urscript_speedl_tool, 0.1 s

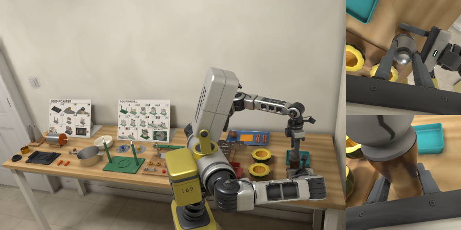R 463 1010 1200, 7 43 90, 100 0 -8, 47. L 463 877 1195, 1 100 0, -2 0 -100, 34. Base. Camera 1080, -7 45 89, 99 16 0

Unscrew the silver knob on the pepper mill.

speedl(in_tool([0.000, 0.000, 0.000, 0.00, 0.00, 0.00]), a=5) # right
rq_move(169) # right
speedl(in_tool([0.000, 0.000, 0.000, 0.00, 0.00, 0.00]), a=5) # left
rq_move(248) # left
set_base([0.000, 0.000, 0.00])
